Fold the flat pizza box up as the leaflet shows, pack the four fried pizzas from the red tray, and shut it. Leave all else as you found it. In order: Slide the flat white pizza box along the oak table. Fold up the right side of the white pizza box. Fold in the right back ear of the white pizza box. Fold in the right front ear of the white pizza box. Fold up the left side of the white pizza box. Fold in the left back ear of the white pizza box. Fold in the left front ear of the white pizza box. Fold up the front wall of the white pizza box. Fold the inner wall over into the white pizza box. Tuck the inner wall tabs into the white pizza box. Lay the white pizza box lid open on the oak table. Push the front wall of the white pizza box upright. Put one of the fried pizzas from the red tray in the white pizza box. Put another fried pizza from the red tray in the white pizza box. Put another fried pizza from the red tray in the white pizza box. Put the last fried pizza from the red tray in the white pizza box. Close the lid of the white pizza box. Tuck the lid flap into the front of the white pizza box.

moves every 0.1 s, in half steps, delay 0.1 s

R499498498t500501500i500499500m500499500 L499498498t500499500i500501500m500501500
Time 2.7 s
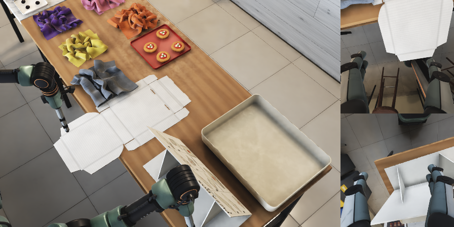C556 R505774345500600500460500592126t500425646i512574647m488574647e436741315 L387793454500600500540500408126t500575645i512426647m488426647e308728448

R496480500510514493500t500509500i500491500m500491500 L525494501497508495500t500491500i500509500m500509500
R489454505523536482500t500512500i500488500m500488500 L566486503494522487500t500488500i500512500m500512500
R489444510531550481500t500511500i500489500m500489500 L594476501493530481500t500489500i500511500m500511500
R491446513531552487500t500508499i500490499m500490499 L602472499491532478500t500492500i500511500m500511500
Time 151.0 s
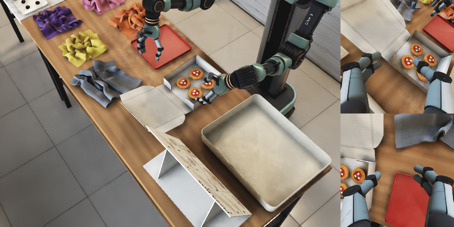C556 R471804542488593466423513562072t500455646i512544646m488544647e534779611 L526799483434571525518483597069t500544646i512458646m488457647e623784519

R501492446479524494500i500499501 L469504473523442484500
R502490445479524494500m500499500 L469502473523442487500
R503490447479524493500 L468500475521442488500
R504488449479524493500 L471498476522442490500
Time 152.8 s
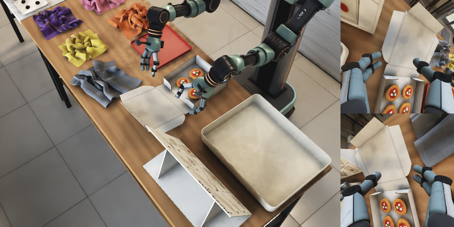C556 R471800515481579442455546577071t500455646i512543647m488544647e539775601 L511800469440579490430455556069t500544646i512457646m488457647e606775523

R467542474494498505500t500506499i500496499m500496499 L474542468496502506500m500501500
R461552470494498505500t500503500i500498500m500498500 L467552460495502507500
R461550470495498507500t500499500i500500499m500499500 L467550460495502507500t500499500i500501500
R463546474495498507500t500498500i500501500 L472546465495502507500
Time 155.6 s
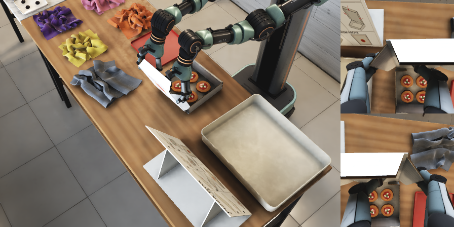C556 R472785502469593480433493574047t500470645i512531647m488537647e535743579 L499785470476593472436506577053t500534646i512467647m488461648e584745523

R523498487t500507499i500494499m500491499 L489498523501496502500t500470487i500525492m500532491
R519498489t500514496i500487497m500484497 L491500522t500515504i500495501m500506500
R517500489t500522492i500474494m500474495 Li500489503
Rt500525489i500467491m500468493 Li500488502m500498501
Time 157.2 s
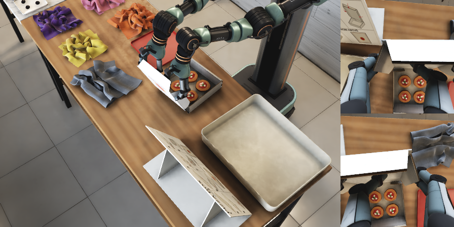C556 R473785501467593482437493577046t500470646i512531647m488534647e536740578 L498784472476593471434507575049t500534646i512469647m488467647e583743524

R522500491i500497499m500487497 L494502519t500494499m500520495
hold
Ri500493499m500486497 Lt500498499i500502499m500521494
Ri500491499m500486497 Lt500502500m500521494
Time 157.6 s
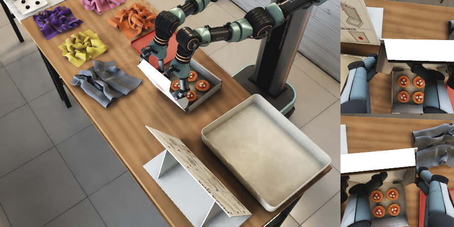C556 R474785500468593480436494577047t500470646i512534647m488533647e537742578 L498785473475593471434505575043t500528645i512469647m488468647e583744525

Rm500485497 Lt500503500m500521494
Ri500490499 Lm500521494
Ri500489498 Li500502500
Ri500489498m500486496
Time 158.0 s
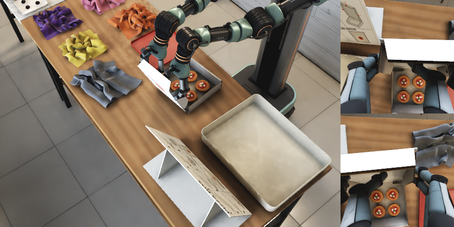C556 R474785500468593480436494577045t500470646i512533647m488531647e537742578 L498785473476593471433505574044t500530645i512469646m488470646e583744525

Ri500489498 Lm500519495
Ri500488498 Lm500519495
hold
Ri500488498m500488497 Li500503499
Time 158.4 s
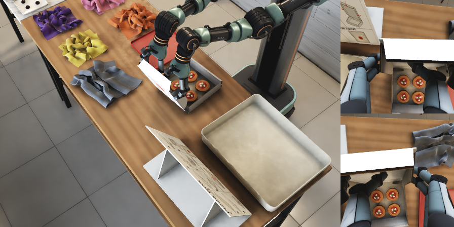C556 R474785500468592480436494577044t500470646i512532647m488529646e537742578 L498785473476593471433505574043t500531645i512469647m488472646e583744525

hold
Ri500488498m500489498 Lm500517496
Li500504500m500516496
Ri500488498
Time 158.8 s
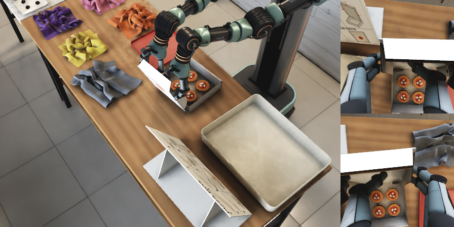C556 R474785500468592480436494577043t500470646i512531647m488528646e537742578 L498785473476593471433505574043t500531645i512469646m488472646e583744525

R513500496495498494500m500490498 L494496512507502505500m500515496
R513494500478492477500i500488498 L497492512526508516500
R515488504465486464500i500487497m500491498 L503486516539514530500
R523488511465484473500 L513484523532514533500i500505499m500515496
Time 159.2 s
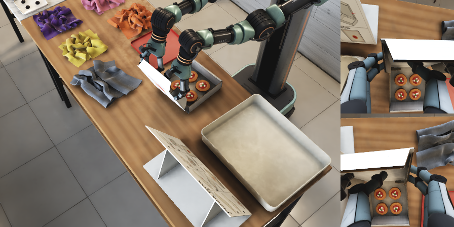C556 R474784501478593470434508575043t500470646i512532647m488528646e536745579 L498784473468593483436492576044t500531645i512468647m488472646e584745523

R533488517468486489500i500486497 L519486531517512530500i500506499m500515496
R538488524469488495500m500492498 L525486537508510530500m500514497
R543488530465488497500 L533484542506512535500i500507499
R548490535462486500500i500485497 L540486545503514539500i500508498
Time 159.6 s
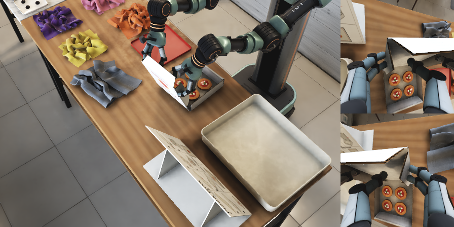C556 R479781506488585448429529564043t500470646i512532647m488528646e536760588 L503781478448585495446471579044t500531645i512468647m488471647e593760522

R552494539460484504500m500493499 L543492548500516542500
R557498544455482508500i500485497 L549496550499518547500i500509498
R560502546457482512500i500484497m500494499 L550500553495516545500i500510498
R561506544460484515500 L549504556491514540500m500514496
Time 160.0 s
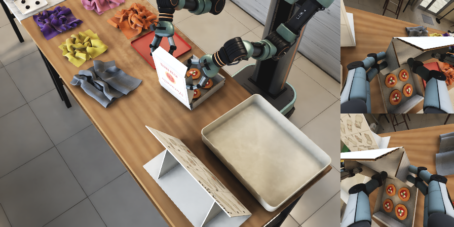C556 R488779515489566425421539546043t500470646i512532647m488528647e545779602 L514780486425566500466460585044t500531645i512468647m488471647e608780529

R560510542466488517500i500483496 L548510557489512537500m500513497
R560514542467488518500 L545514556487510537500i500510499
R559518538469490519500i500482496 L542516555485510534500
R558524536471492518500i500481496 L542522555484508530500i500511498
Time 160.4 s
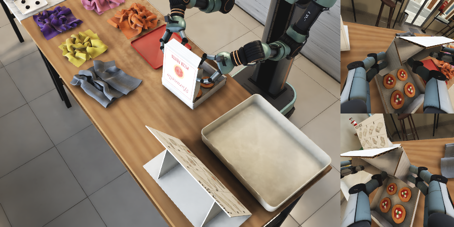C556 R499782526486545412412535532045t500470646i512533647m488530647e559793620 L525782495411545499481464592045t500531645i512468647m488470646e627793541

R557528535474494519500i500480495m500493498 L541528553484506530500i500512498m500515497
R557532535475494521500i500479495 L540534554484504530500
R556536533476494523500i500478495 L537536553483504528500i500513498
R553538532476496523500m500491498 L536540551482504527500m500516497
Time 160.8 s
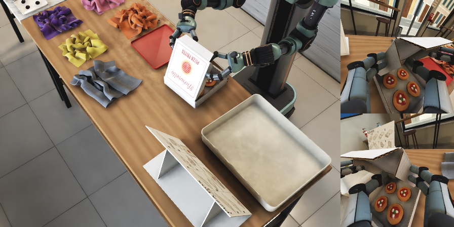C556 R509787535481526405406524525047t500470646i512535647m488532647e576798636 L535787505403525495488477597046t500531645i512468647m488469646e644798557

R547536528478496519500i500475495 L531538545485504523500i500514498
R539536521481496516500i500474494m500490498 L525538539487504520500m500517497
R535534517486496513500i500473494 L521536534491502518500i500515497
R534532515488496512500i500472494m500490499 L518536533494502514500
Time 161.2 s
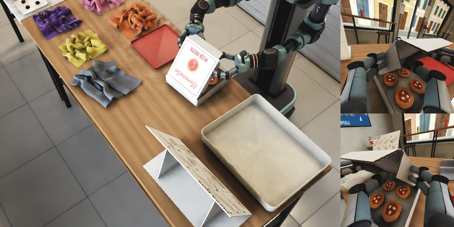C556 R517794542477509403404512524046t500470646i512535647m488531646e591797648 L543794512401509492491489599046t500531645i512468647m488469647e658797570

R535532517489496510500m500490499 L520536532494502512500i500516497m500518496
R535534517491496509500i500471493m500489499 L520536532494504510500
R534534515495496507500i500470493 L518538532495504507500i500516497
R530536512497496504500m500490498 L517540530497502504500m500519496
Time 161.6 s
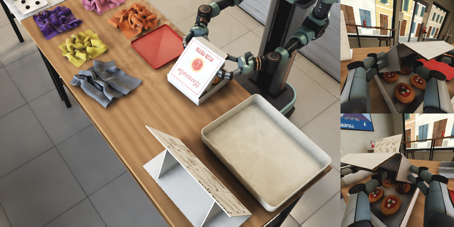C556 R522801547475500403403506525045t500470646i512534647m488530647e597795654 L548800517401500490490495599045t500531645i512468646m488469647e664795577

R529536508499498503500i500469492 L514540529500502500500i500517497
R529540508503498501500 L512544530501502497500
R517530512i500469492 L515534517500504496500
R499512516503492501500 L517516498i500517498m500520496
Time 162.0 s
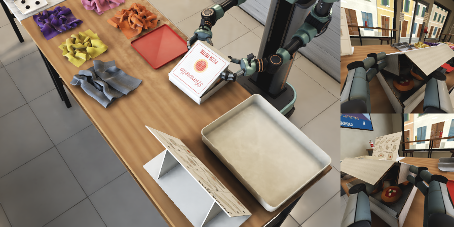C556 R527809552474499404404504526042t500470646i512530647m488527646e602793658 L553808521401499488488497599044t500531645i512470646m488470647e668793581

R487502524503480514500i500471492 L527506487490518498500i500516498
R483496535503464530500m500498500 L536500483471534501500m500515496
R481490538507458532500i500487495m500505501 L541490478469540495500i500506499m500509497
R477482540512460525500i500503501m500508501 L539480475479536488500i500495501m500499500
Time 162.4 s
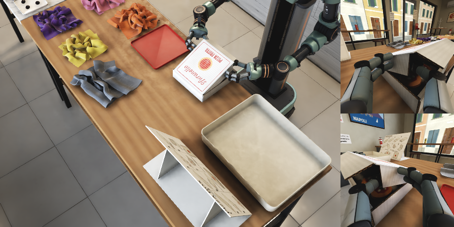C556 R524809558491499400401489509027t500469646i512505640m488521645e590794666 L559808518400500504504511599029t500531645i512484644m488486644e676794569

R478472533521470507500i500520506 L530468474496528478500i500488502m500487503
R478462524529482486500i500523507m500505501 L522460476514518469500i500487502m500485504
R482462513528490480500i500519505 L513464480517508472500m500488502
R488474508519496484500i500510502 L506478490511502481500
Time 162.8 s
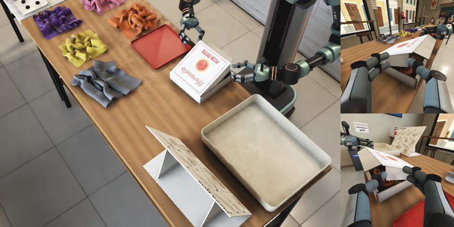C556 R520803563512516402401490487040t500469646i512523646m488529646e568790679 L565802513404517523525508597040t500531645i512474646m488475646e687791545

R494486505511498490500i500505500 L503490496m500497500
L503496501502500499500
Li500499500
hold
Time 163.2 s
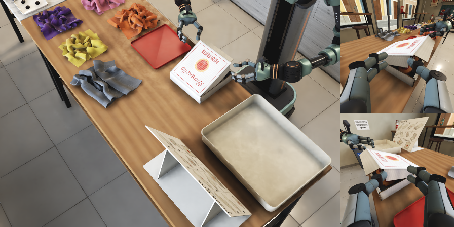C556 R519801564514522403401497485044t500469646i512530646m488530647e561788681 L565800512405522524525503597043t500531645i512471647m488471646e688789539

Lt500501500i500498500m500499500
R481494489506498495500 L498494505503502496500t500502500i500497500m500497500
R453486472515496486500 L495488509506504495500t500501500i500499500m500499500
R436482460519494480500 L494486512505506493500t500504500i500496500m500496500
R430482456520494477500 L494484512507506492500t500501500i500499500m500499500
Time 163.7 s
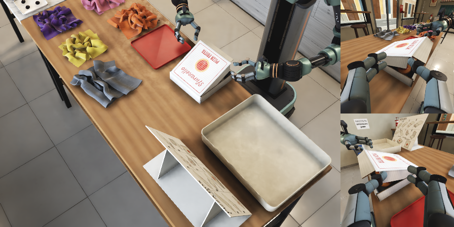C556 R514799561517526405401502483044t500469646i512530646m488530647e557789676 L565799513406523526527500596046t500532645i512469647m488469646e688789539

R440488449521494479500 L494482512507506492500t500505500i500494500m500494500
R457496439522494481500 L495484513507506492500t500501500i500499500m500499500
R468502429519492480500 L498482514507506492500t500506500i500494500m500493500
R475508425517492481500 L497484512507506492500t500501500i500499500m500499500
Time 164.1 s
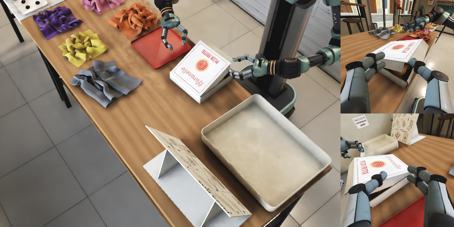C556 R501798550527537411404522480044t500469646i512530646m488530647e543791654 L563796516409527532531493595053t500536645i512465647m488465646e685791537

R482512426518494482500 L495484513507506492500t500507500i500493500m500493500
R492518433517494485500 L495484513507506492500t500501500i500499500m500499500
R503524437515494486500 L496482515507508492500t500507500i500493500m500493500
R511528441514494487500 L495482513507506492500t500501500i500499500m500499500
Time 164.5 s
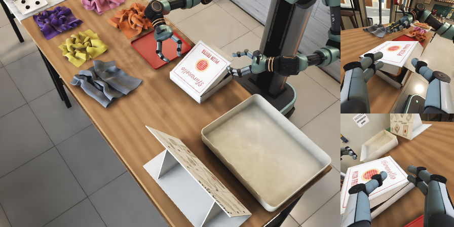C556 R497801534538543418410538478044t500469646i512530646m488530647e537787630 L562793519412531537534486593062t500540645i512461647m488461646e681792536

R518530445512496488500 L483488519505504493500t500505500i500495500m500495500
R518532445513496489500 L463494529505504496500i500496500m500496500
R516530450511496490500 L450498533
R514526455511496490500 L445500533
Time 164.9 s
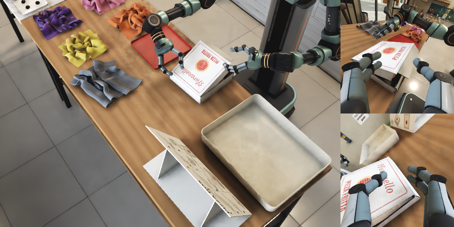C556 R500808521546547424415549479044t500469646i512530646m488530647e535781615 L558791523416534542537480591071t500544645i512457647m488457647e671796540

R511520468508496494500 L456502528t500501500
R508510480505498496500 L474500519
R506504490 L489498510
hold
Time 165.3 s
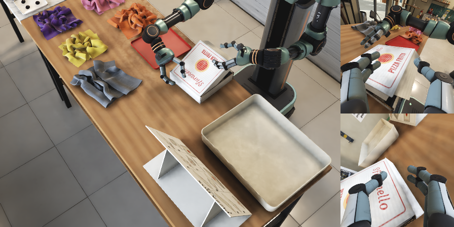C556 R502813513551548429419556479044t500469646i512530646m488530647e532775606 L548791529416534542537479590074t500546645i512455647m488455647e654799553

L501498502
hold
hold
R509500505 L507512505493502503500
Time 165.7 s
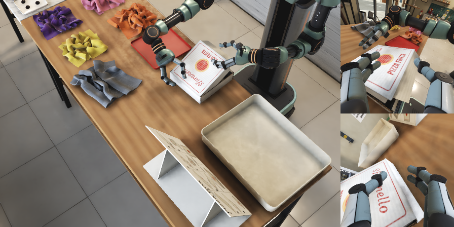C556 R503814512551548429419555480044t500469646i512530646m488530647e532775606 L548791529416534542537479590074t500546645i512455647m488455647e654799553

R522506509503498501500 L518532514481504511500
R528508513 L519542517473502518500
R523504511502498499500 L513542514467500518500
R515502508 L502542508460496519500
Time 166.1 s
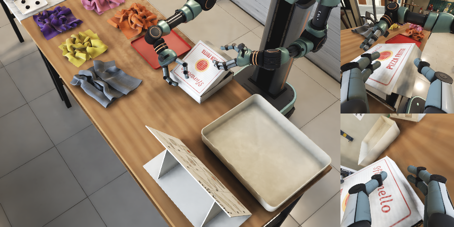C556 R506815514551549430419555480044t500469646i512530646m488530647e536778608 L550797531414532540540493591074t500546645i512455647m488455647e659798558

L491540500457490521500t500499500i500501500m500501500
L484536494467484518500t500496500i500503500m500503500
L478526491485478514500t500493500i500505500m500505500
L483524493497482508500
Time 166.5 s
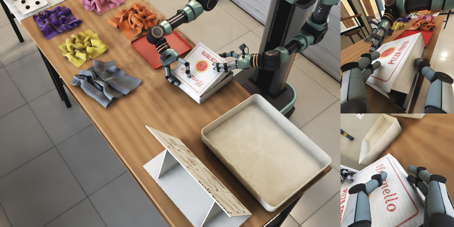C556 R508815514552549430420556479044t500469646i512530646m488531647e537779608 L549806531407528525532525591074t500546645i512456647m488456647e661797570

Rm500497499 L496526500499490503500t500499500i500499500m500499500
Rm500495499 L504526505504496498500i500498500
L509524509511498495500
Rm500494499 L513514509525506488500m500498500
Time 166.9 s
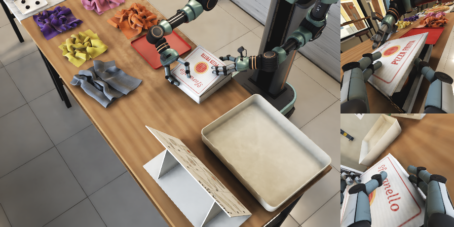C556 R508815514552549430419555479045t500469646i512530646m488533647e536778608 L547812531405526517524526594073t500547645i512458647m488457646e661795576

Rm500494499 L514504506540514481500i500499500
Rm500494499 L512502503541514478500i500501500m500502500
L507506501529506482500t500494500i500504500m500507500
L504506503516502488500t500500501i500499500m500503500
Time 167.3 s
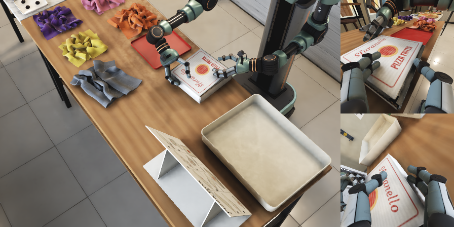C556 R508816514552549430420556479043t500469646i512530646m488528646e537779608 L550814532411532531533499594072t500545645i512457647m488454646e661797567

Lt500501500
Rm500499500 L502502504m500502500
hold
Rt500499500m500499500
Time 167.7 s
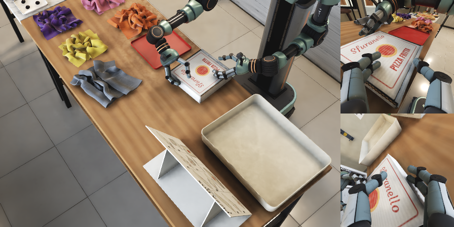C556 R508815515552549430420556479043t500469646i512530646m488528646e537779608 L550814532412534533533494594072t500544645i512457647m488455646e661797566

R492492497t500498500i500502500m500502500 L503494501
R478482491498502501500t500499500i500501500m500501500 L505478502t500501500i500499500
R471468505494504505500t500496500i500505500m500506500 L511462499t500503500i500497500m500499500
R475454530489506510500t500499500i500501500m500502500 L520454495t500501500i500499500m500499500
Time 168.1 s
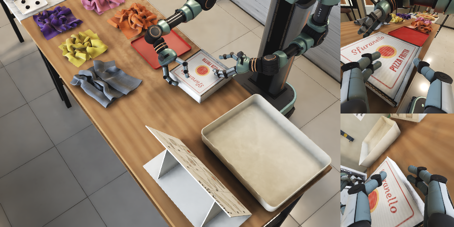C556 R505813513551548429419555479045t500468646i512531646m488529646e535777607 L550811532412534533533494594072t500545645i512456647m488457646e661797566

R482444555485508514500t500494500i500506500m500507500 L528450493t500504500i500496500m500495500
R486434571482510518500t500499500i500501500m500502500 L530448494t500501500i500499500m500498500
R492436580481508520500t500493500i500507500m500508500 L535452490t500505500i500494500m500494500
R496444584480508519500t500499500i500501500m500501500 L540456483t500501500i500499500m500499500
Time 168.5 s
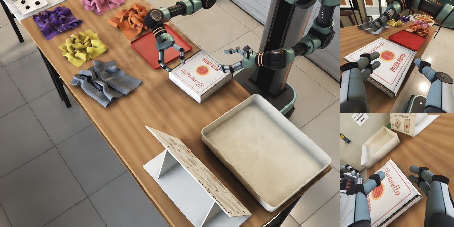C556 R500799528539545420411540479055t500463646i512535646m488535646e538786624 L557800530412534533533494594078t500548645i512453647m488453646e670797559

R501452589480508519500t500493500i500507500m500507500 L546458476t500506500i500494500m500494500
R506460590482506518500t500499500i500501500m500501500 L550460476t500502500i500500499m500499500
R507466588484506517500t500493500i500507500m500507500 L549462478t500506500i500494500m500494500
R506472577485506516500t500499500i500501500m500501500 L542466482t500502500i500501500m500501500
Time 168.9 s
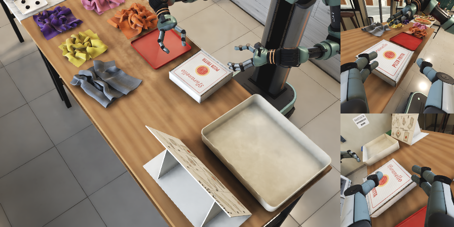C556 R500791545530540413406527480063t500459646i512539646m488539646e539790643 L566792525412534533533494594085t500552645i512450646m488450647e684792545

R506478557487504511500t500495500i500505500m500505500 L531474485t500504500i500495500m500495500
R502486537492502506500 L520482490
R501492520495500504500 L509490496
Rm500502500
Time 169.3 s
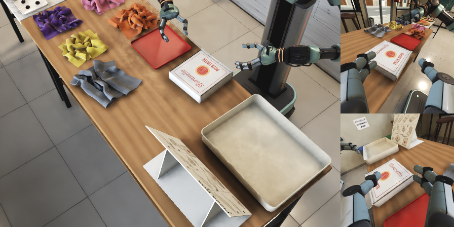C556 R501787555524536410403518481072t500455646i512544646m488543646e539787663 L572787522412534533533494594094t500556646i512446647m488445647e698780528

hold
hold
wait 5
L503498501
hold
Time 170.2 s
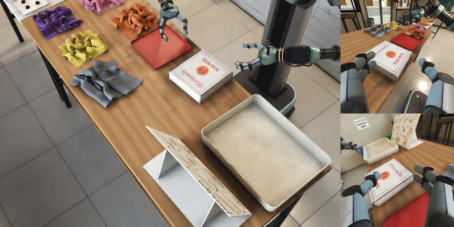C556 R501787556525535410403517481074t500454646i512545646m488545646e539787664 L572787522412534533533494594095t500556646i512445646m488445647e698780527

hold
hold
hold
hold
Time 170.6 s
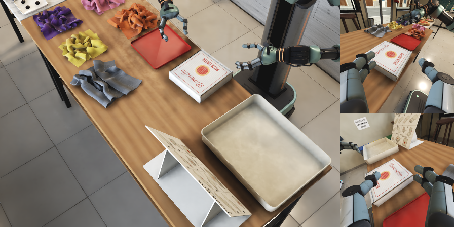C556 R501787556525535410403517481074t500454646i512545646m488545646e539787664 L572787522412534533533494594095t500556645i512445646m488445647e698779527

hold
hold
hold
hold
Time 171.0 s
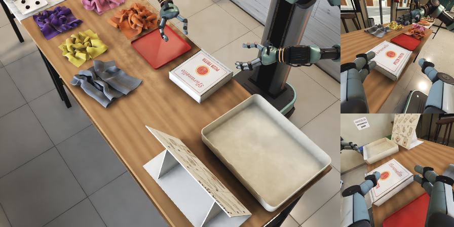C556 R501787556525535410403517481074t500454646i512545646m488545646e539787664 L572787522412534533533494594095t500556645i512445646m488445647e698779527

done
